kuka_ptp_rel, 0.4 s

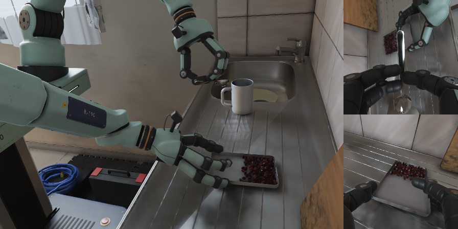R joints 22 71 32 113 162 68 -171, 758 -46 28, 87 26 -43, 33 -94 9, 86, tips 0 -59 176, 15 30 176, -15 68 177. L joints -15 33 -13 107 29 18 -42, 712 104 180, 42 -37 -83, -88 4 -47, 0, tips 0 13 159, 15 -8 160, -15 -8 160. Torso joints 540. Camera 865 -605 469, -32 82 -47, 94 31 -11

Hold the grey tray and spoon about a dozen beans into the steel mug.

R: PTP_REL {A1 -18.25, A2 -8.77, A3 -21.33, A4 1.05, A5 -0.21, A6 -3.90, A7 24.61}
R: GRIP(70.6)
L: PTP_REL {A1 -0.75, A2 -0.25, A3 -0.68, A4 -0.14, A5 -0.37, A6 0.54, A7 0.40}
L: GRIP(0.5)
SET_torso({t1 -3.8})
